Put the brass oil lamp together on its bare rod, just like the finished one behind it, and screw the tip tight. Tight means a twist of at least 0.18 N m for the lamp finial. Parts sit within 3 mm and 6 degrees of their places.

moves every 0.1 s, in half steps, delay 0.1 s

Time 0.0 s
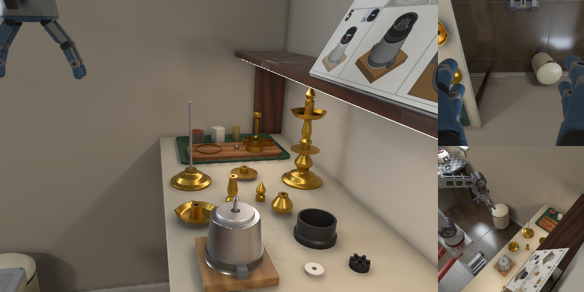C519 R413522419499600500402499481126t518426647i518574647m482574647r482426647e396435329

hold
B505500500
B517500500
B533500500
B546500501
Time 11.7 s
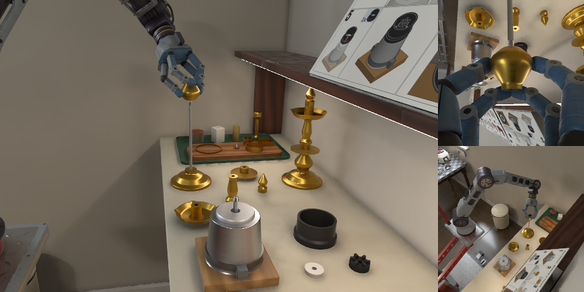C519 R482539474546571447576500565043t519472646i518530646m482505640r482495640e418457427

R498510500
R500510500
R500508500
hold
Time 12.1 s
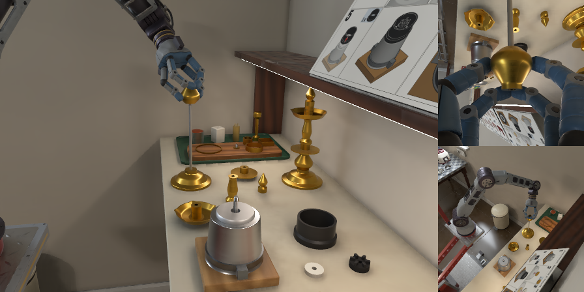C519 R482541474546571446576500565043t519472646i518530646m482505640r482495640e419458428

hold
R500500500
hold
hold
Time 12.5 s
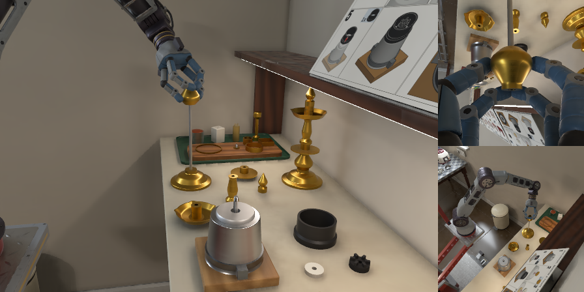C519 R482542474546571446576500565043t519472646i518530646m482505640r482495640e419459429

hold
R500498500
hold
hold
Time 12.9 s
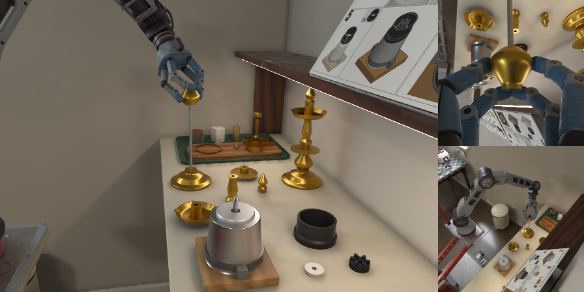C519 R482542474546571446576500565043t519472646i518530646m482505640r482495640e419459429

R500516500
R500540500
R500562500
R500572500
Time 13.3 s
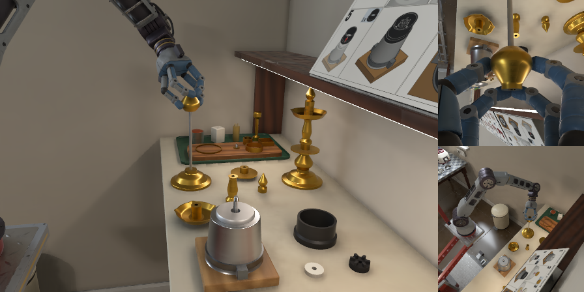C519 R482549474546571446576500565043t519472646i518530646m482505640r482495640e420461431

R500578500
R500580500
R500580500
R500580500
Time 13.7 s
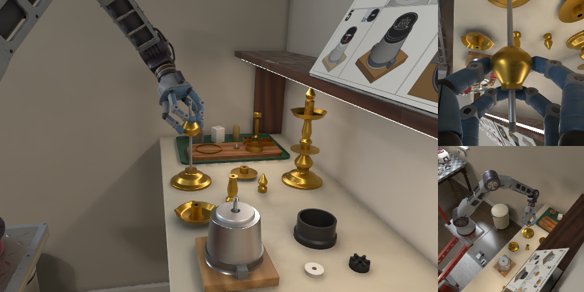C519 R482565474546571446576500565043t519472646i518530646m482505640r482495640e422466436

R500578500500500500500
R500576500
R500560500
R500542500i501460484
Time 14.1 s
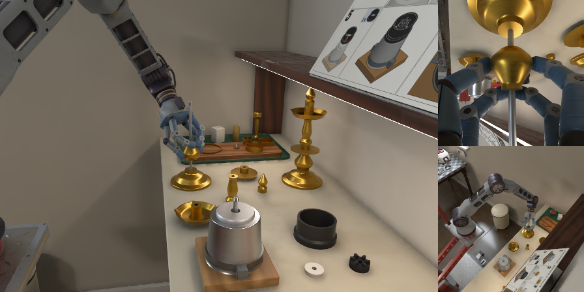C519 R482583474546570446576500565043t519471646i518530646m482505640r482495640e425475444

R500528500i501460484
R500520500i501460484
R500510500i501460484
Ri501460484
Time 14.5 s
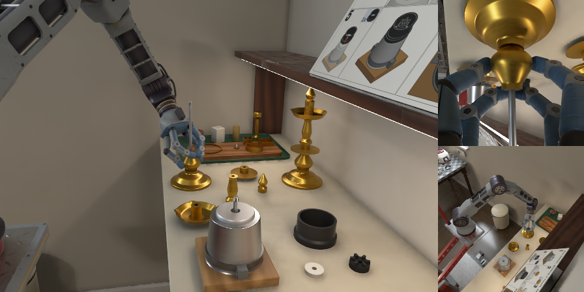C519 R482588474546570446576500565043t519472646i518530646m482505640r482495640e426478446

Ri501460484
Ri501460484
R500500500t500521493i501469489m500490495r500510495
Rt500507499i500489498m500497499r500504499
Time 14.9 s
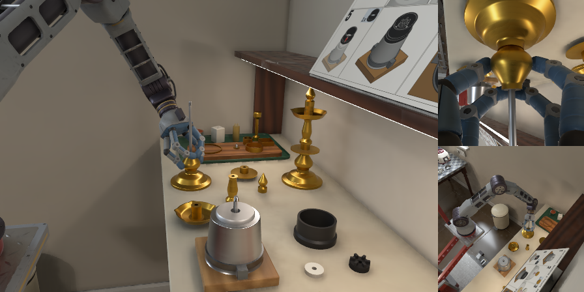C519 R482588474546570446576500565043t519471646i518530646m482505640r482495640e426478446

Rt500499500i500500501m500501500r500499500
Ri500501500
hold
Rt500500499i500500499m500501500r500499500
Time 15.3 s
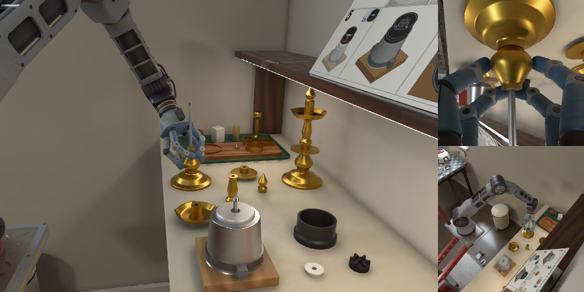C519 R482588474546570446576500565047t519469647i518533647m482507640r482493640e426478446

Rt500498500i500502500m500502500r500498500
Rt500493500i500506500m500511503r500489503
Rt500490500i500510500m500522505r500478505
R491496513t500489500i500511500m500528505r500472505
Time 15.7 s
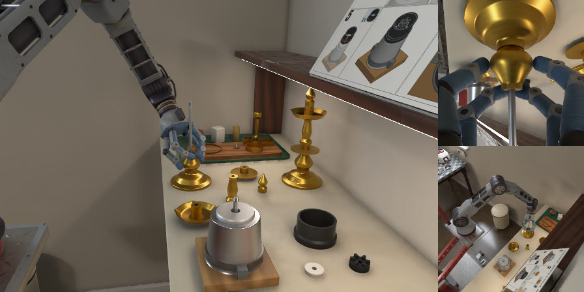C519 R482588474546570446576500565058t519463647i518538647m482517643r482483643e426478445

R477490527t500493500i500507500m500523503r500477503
R463484548t500498500i500503500
R457480562500498500500t500501500i500499500m500507501r500493501
R484484573502492502500t500502500i500498500
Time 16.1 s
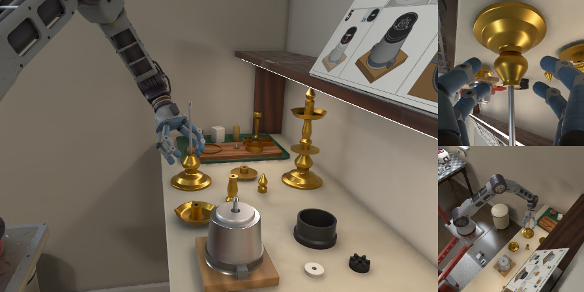C519 R475585484546570446576500565071t519457647i518544647m482539646r482461646e422480449

R526490571502484502500i500497500
R563498555504478504500r500499500
R584504536504474504500
R597506515504474504500
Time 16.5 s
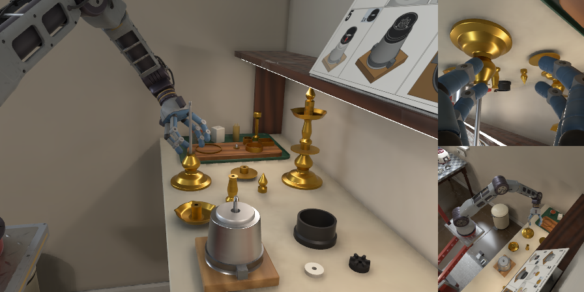C519 R486584496552573455565500576067t519458647i518541647m482541647r482459647e425485451

R600508499504472504500
R595506483504474504500
R585504473504476504500
R567504474502482504500
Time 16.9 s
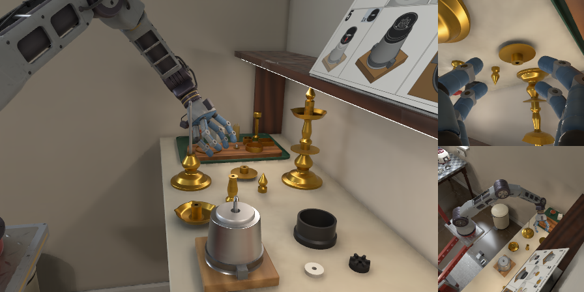C519 R504585495556575466552500585067t519458647i518541647m482541647r482459647e432485448

R545502480502488502500
R523502489
hold
R500502500500498500500
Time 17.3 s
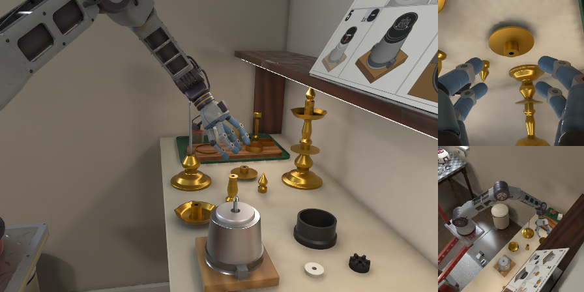C519 R513586491557577471546499589067t519458647i518541647m482541647r482459647e438483443

hold
R500500500
Rt500501500i500499500m500499500r500501500
R510512495t500505500i500496500m500495500r500505500
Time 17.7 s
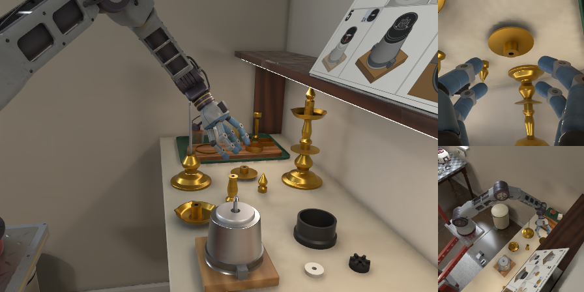C519 R513586491558577471545500589067t519458647i518541647m482541647r482459647e438482443

R524530491t500508500i500492500m500492500r500508500
R531542486t500510500i500489500m500490500r500511500
R533542484t500511500i500488500m500489500r500511500
R527536485t500505499i500493499m500492499r500507499
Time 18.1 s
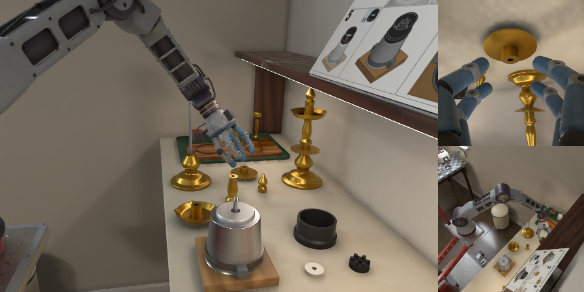C519 R518592489558576471545500589049t519467647i518533647m482532647r482468647e441486444

R519526489t500501500i500499500m500499500r500501500
R510514493t500502500i500498500m500499500r500502500
R504506498500500502500t500506499i500491498m500491498r500509498
Rt500516496i500477493m500477493r500522493
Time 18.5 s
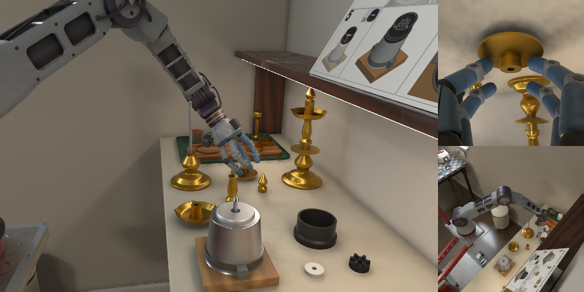C519 R522597487557577471545500589037t519473646i518527646m482526646r482474646e444490444

R500502500500500500500t500521493i500469488m500469488r500530488
Rt500496501i500506502m500507502r500493502
Rt500492502i500512503
Rt500491502i500513503
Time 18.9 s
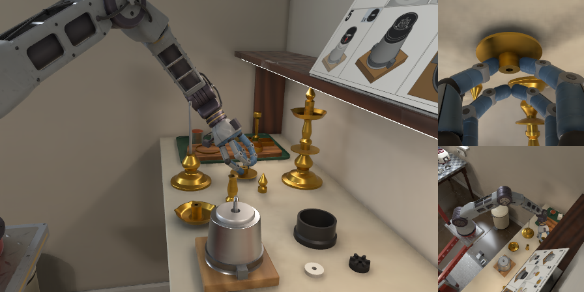C519 R522597487557577471545500589024t519479645i518518645m482512643r482487643e444490444

Rt500493502i500508502r500492502
Rt500503501i500496501m500496501r500504501
R498500500t500508500i500491500m500491500r500509500
R498502498t500512500i500488500m500490500r500510500
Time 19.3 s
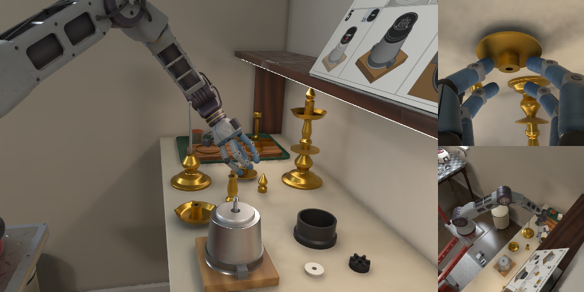C519 R521597487557577472545500589035t519474647i518525647m482523647r482477647e444490444

Rt500506500i500494500m500495500r500505500
Rt500501500i500495500m500497500r500504500
Rt500507497i500491496m500492497r500508497
Rt500513494i500482492m500483492r500516492
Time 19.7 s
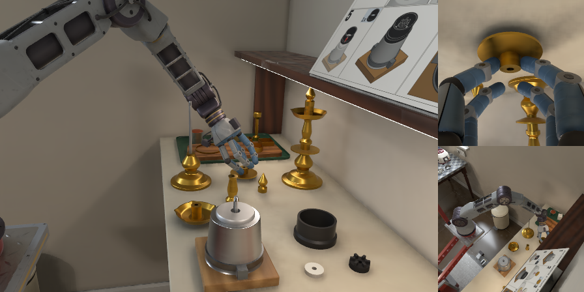C519 R521597487557577472545500589022t518480647i518518647m482514646r482486646e444489444

Rt500518492i500475488m500478489r500521489
R500492500t500515494i500480491m500487494r500512494
R500476500t500509497i500487496m500498500r500502500
R500464500t500508497i500489496m500500501r500500501
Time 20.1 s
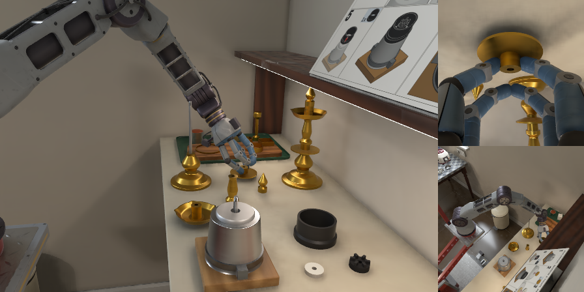C519 R521595487557577471545500589019t518482646i518517646m482506642r482494642e444488443

R500464500t500510497i500486495m500497499r500503499
R500474500t500512496i500483493m500494497r500506497
R500486500t500513495i500480492m500491496r500509496
Rt500515494i500478491m500489495r500511495
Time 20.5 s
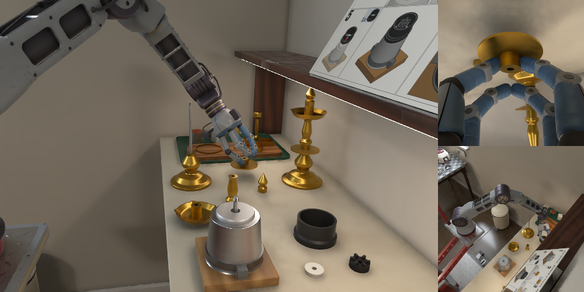C519 R521590487557577471545500589019t519482647i518518646m482506643r482493643e443485442

Rt500516493i500476489m500488494r500512494
hold
R496490500
R492472498t500516493
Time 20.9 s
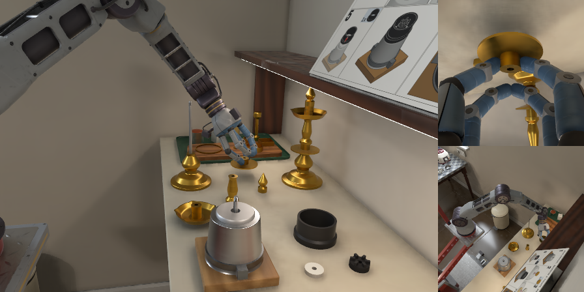C519 R521589487557577471545500589019t519482646i518517646m482505643r482494642e443485442

R486448497
R482424495
R475410491
R473406489
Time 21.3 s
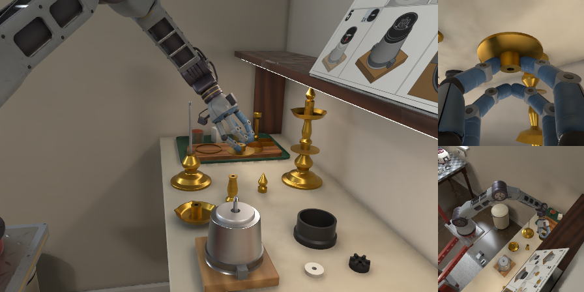C519 R517574486557577472545499589019t519482646i518517646m482505643r482494642e438475437

R474404491
R474402491
R474402491
R474402491
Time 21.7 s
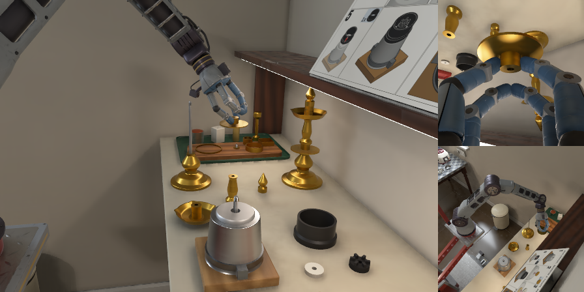C519 R512556484557577472545500589019t519482646i518517646m482505643r482494642e432466431

R467406490
R461408488
R447424483498502498500
R429448478
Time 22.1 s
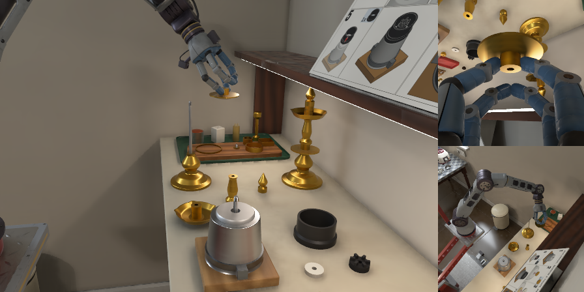C519 R504536482557577472545499589019t519482646i518517646m482505643r482494642e425457423

R419480476
R423510476
R437528479
R457528486
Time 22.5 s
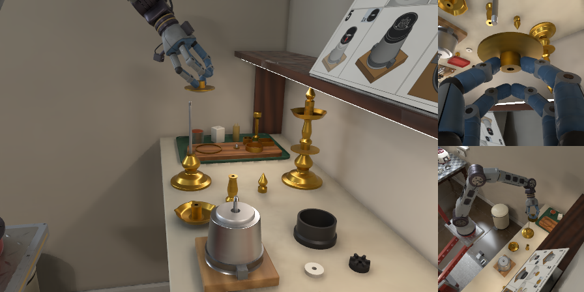C519 R488534476558576471545500589019t519482646i518517646m482505643r482494642e415449416

R476520493
hold
hold
hold
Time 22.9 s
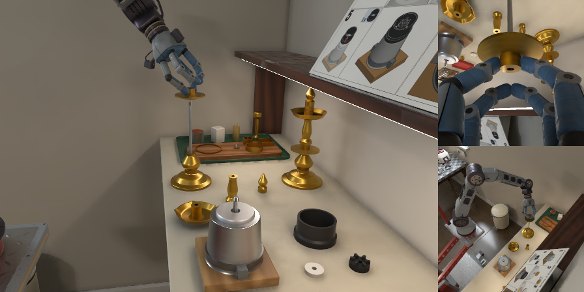C519 R483537475558576471545500589019t519482646i518517646m482505643r482494642e413448415

R500504500
R498508500
R498512500
R500510500
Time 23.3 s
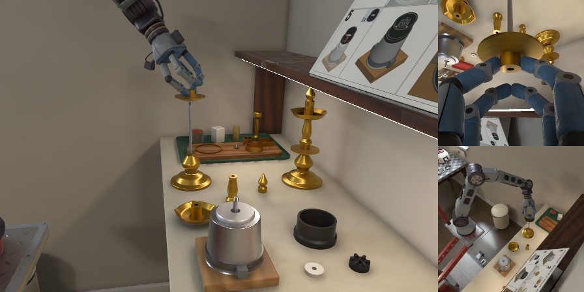C519 R483538475558576471545500589019t519482646i518517646m482505643r482494642e413449415

R500510502
R500510500
hold
R500500500
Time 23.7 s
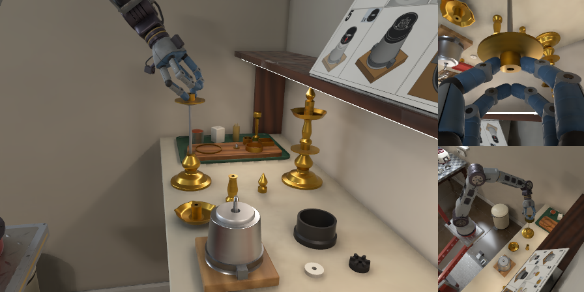C519 R483541475558576470545500589019t519482646i518517646m482505643r482494642e413449416

hold
hold
R500516500
R500536500
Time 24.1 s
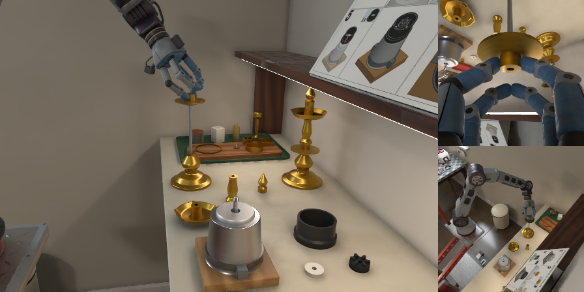C519 R483541475558576471545500589019t519482646i518517646m482505643r482494642e413449416

R500556500
R500568500
R500576500
R498576500
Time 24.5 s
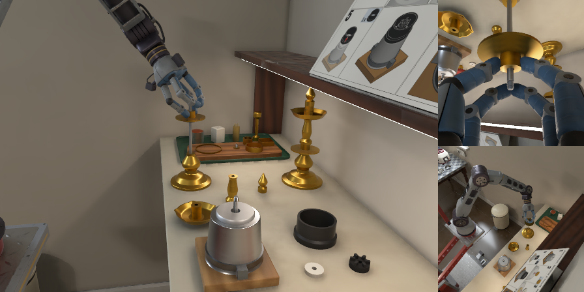C519 R483554475558576470546500589019t519482646i518517646m482505643r482494642e415452421

R500572500
R500568500
R500552500
R498536500
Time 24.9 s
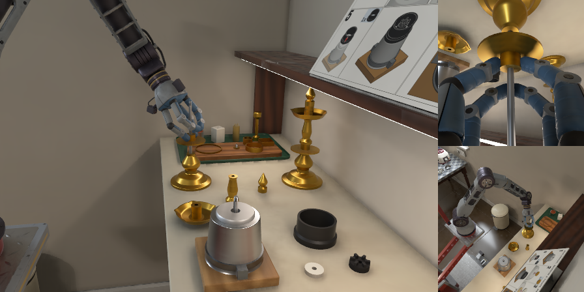C519 R483570475558576470546500589019t519482646i518517646m482505643r482494642e419458428

R498524500
R500518500
R500510500i501476488
hold
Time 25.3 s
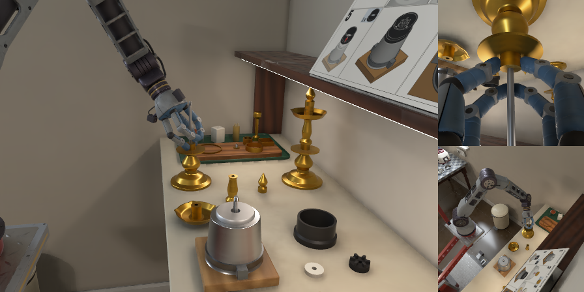C519 R483575475558576470546500589019t519482646i518517646m482505643r482494642e420461431

Ri501476489
hold
R500500500t500512495i501482492m500491495r500509495
Rt500504499i500494498m500497499r500503499
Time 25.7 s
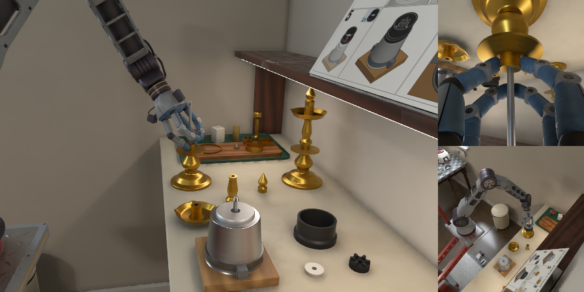C519 R483575475558576470546500589019t519482646i518517646m482505643r482494642e420461431

Rt500499500i500501500m500501500r500499500
hold
Rt500499500m500501500r500499500
Ri500500499
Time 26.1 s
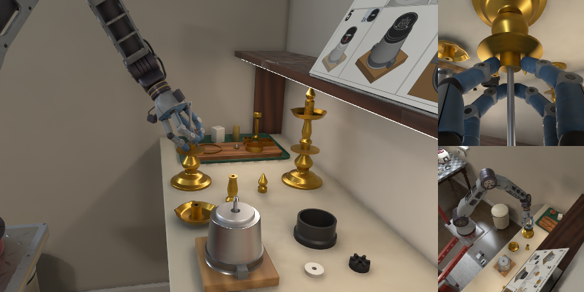C519 R483575475558576470546500589023t519480647i518519646m482507643r482492643e420461431

Rt500497500i500502500m500503500r500497500
Rt500493500i500507500m500510502r500490502
R500498500t500488500i500511501m500518503r500483503
R500484500t500489500i500511500m500519503r500481503
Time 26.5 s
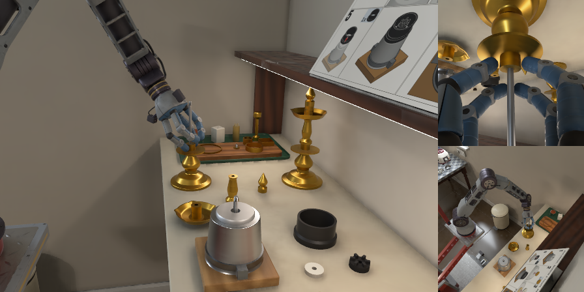C519 R483575475558576470546500589031t519475647i518523646m482513644r482487644e420461431

R500464500t500494500i500506500m500514502r500486502
R502438498t500499500m500508501r500492501
R508422492500500502500t500502500m500504500
R525424475502500504500r500498500
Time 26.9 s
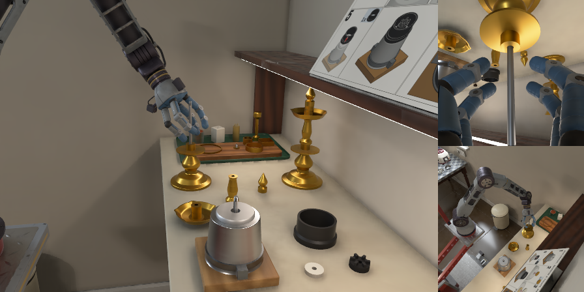C519 R483565474558576471545500589047t519467647i518531646m482529647r482471646e418458427

R546440453504500508500
R559464439507500512500m500501500
R566488432507500516500
R566514432509500518500
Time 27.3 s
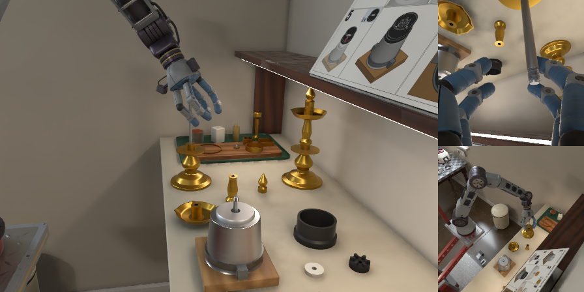C519 R494554464552581474545500589045t519469647i518531646m482530646r482469646e420450415

R561536437509500520500
R549560447509500520500
R538578462511500517500
R525584477509500516500
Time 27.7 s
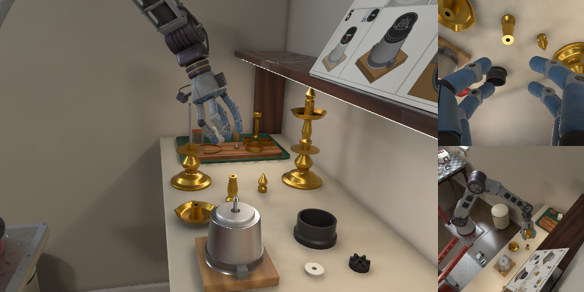C519 R506564452540590480545500589045t519469647i518531646m482531646r482469646e429450409

R513580485507500514500
R506564494507500510500
R502542498504500506500
R500522500502500504500
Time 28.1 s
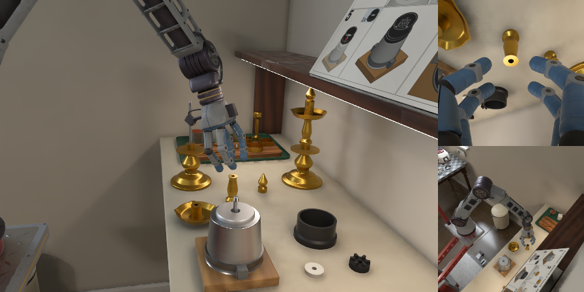C519 R508580449531594485545499589045t519469647i518531646m482531646r482469646e438456411

R500508500
hold
hold
R508520498t500503500i500497500m500497500r500503500
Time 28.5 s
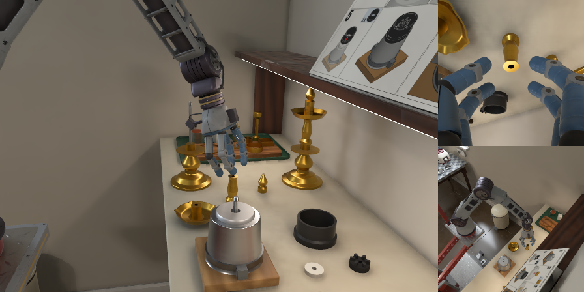C519 R508582449530594485545499589045t519469647i518531646m482531646r482469646e439457412

R514540493t500505499i500494499m500494499r500506499
R518552491t500501500i500499500m500499500r500501500
R518550491t500502500i500497500m500497500r500503500
R514544493t500499501i500501501m500501501r500499501
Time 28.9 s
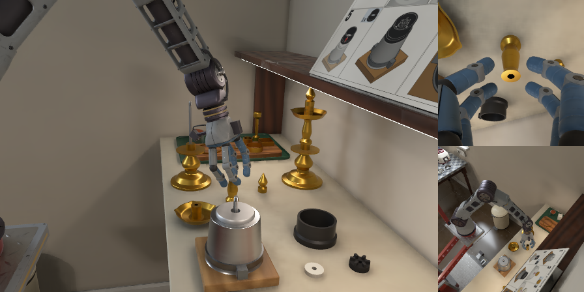C519 R511590448530594485546500589039t519472646i518527646m482527646r482473646e444461414

R510530495
R506514498i500501500m500501500
hold
R498500500
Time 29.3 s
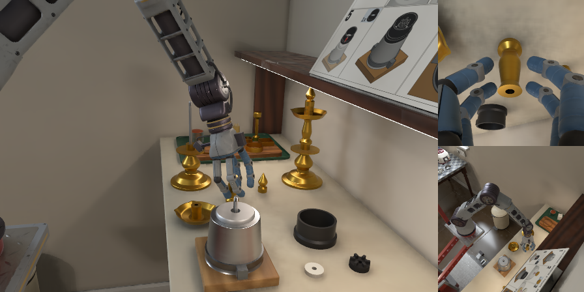C519 R513596447530594485546499589040t519472647i518528647m482528647r482472647e448465416

hold
Rt500500499
hold
Rt500505500i500497500m500497500r500504500
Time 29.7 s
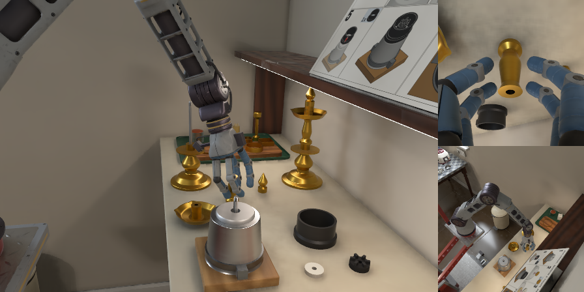C519 R513596447530594485546499589040t519472647i518528646m482528646r482472647e448465416

R500502500t500508500i500493500m500493500r500507500
Rt500511500i500490500m500490500r500510500
Rt500505500i500489500m500489500
Rt499500500i500495500m500495500r500506500
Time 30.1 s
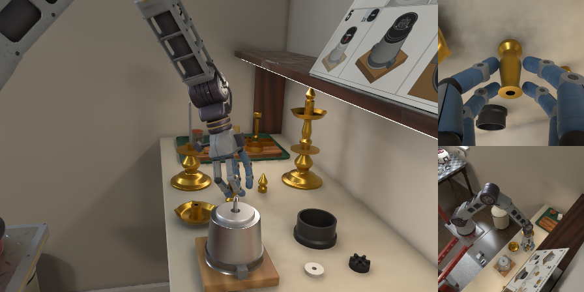C519 R513596447530594485546499589024t519480647i518521647m482519647r482481647e448465416

Rt500499500i500501500m500495500r500505500
Rt500508498i500491497m500494498r500508497
Rt500515495i500483493m500485494r500515493
R502492498t500519493i500476490m500480490r500520490
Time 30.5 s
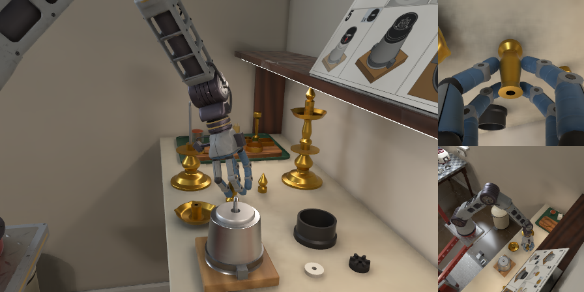C519 R513596447530594485546499589022t519481647i518520647m482511645r482490644e448465416

R502476500t500517493i500476490m500485492r500515493
R500464500t500518493i500474489m500489494r500511495
R498462500m500489495
R500472500
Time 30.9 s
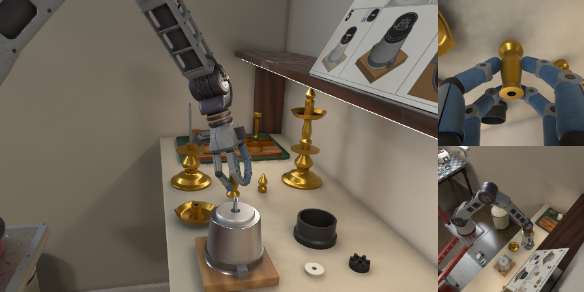C519 R513591447530594485545499589021t519482647i518519647m482506642r482495642e446463414

hold
hold
hold
R494480506
